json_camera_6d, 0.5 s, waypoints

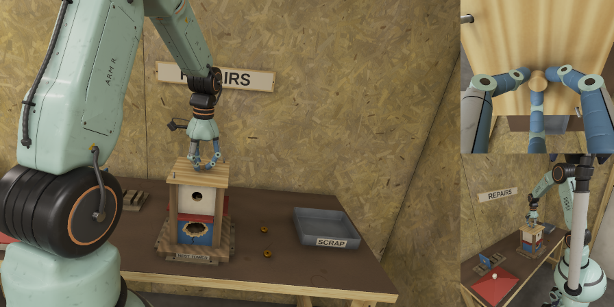R -88 34 815, -8 92 38, 52 -29 80, 22, tips 0 -18 147, 17 10 147, -16 9 147. Base. Camera 610, 9 -92 -37
{"arm": {"position": [-0.088, 0.034, 0.815], "rotation": [-0.850, -0.264, 0.455, 0.520, -0.287, 0.804], "gripper": 0.022, "thumb": [0.000, -0.018, 0.147], "index": [0.017, 0.010, 0.147], "middle": [-0.016, 0.009, 0.147]}, "base": [0.000, 0.000, 0.000]}

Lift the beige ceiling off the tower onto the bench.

{"arm": {"position": [-0.087, 0.021, 0.809], "rotation": [-0.852, -0.257, 0.456, 0.518, -0.288, 0.805], "gripper": 0.003, "thumb": [0.000, -0.001, 0.138], "index": [-0.003, -0.002, 0.134], "middle": [0.004, -0.003, 0.135]}, "base": [0.000, 0.000, 0.000]}
